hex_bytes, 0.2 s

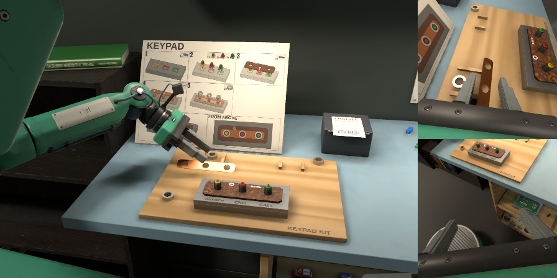R 222 339 322, -37 68 63, 88 4 48, 110. L -28 466 821, 78 61 -17, -21 0 -98, 40. Camera 523, -2 46 89, 100 3 0

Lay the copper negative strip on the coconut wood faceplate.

8008008018008008000007687FC877800800800A2E
